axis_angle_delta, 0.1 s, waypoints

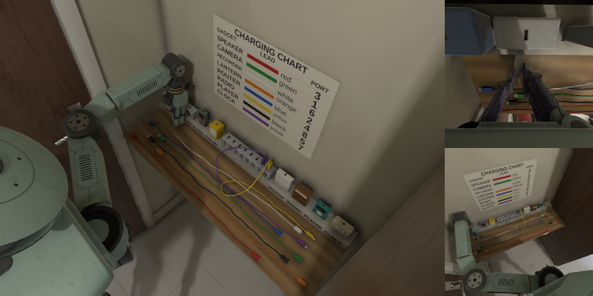R 702 338 44, -9 0 -100, 3 -100 0, 15. Base. Camera 232 -410 960, 43 44 -79, 73 -69 1

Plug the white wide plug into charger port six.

position: 0.6 -0.1 1.1; rotation: -0.27 -0.76 0.60 0.7; gripper: 1.1
base: 0.0 0.0 0.0
